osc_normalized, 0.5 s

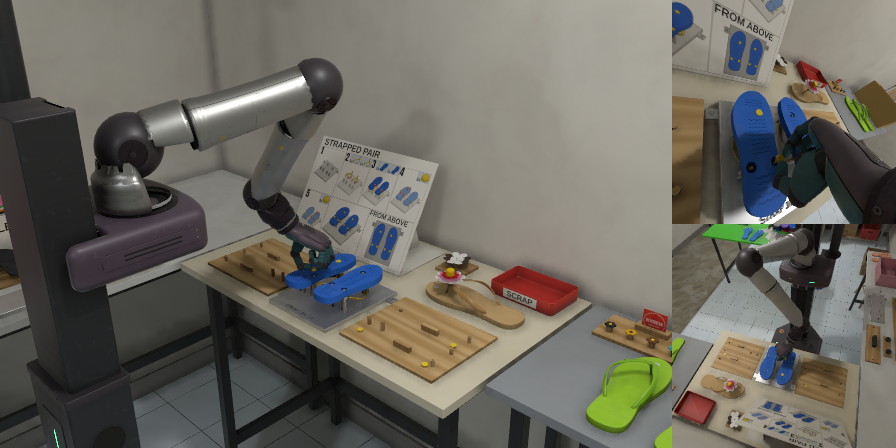R 495 35 67, 0 -1 -100, 77 -64 0, 1, tips 18 34 106, 18 56 108, 7 44 65, -10 42 58, -22 41 53. Base. Camera -463 -1082 800, 63 68 -38, 73 -69 -3

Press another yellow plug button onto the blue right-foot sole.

[-0.004, -0.003, -0.066, 0.000, 0.000, 0.000, 1.00, 0.000, 0.000, 0.000, 0.000, 0.000, 0.000, 0.000, 0.000, 0.000, 0.000, 0.000, 0.000, 0.000, 0.000, 0.000, 0.000, 0.000, 0.000]
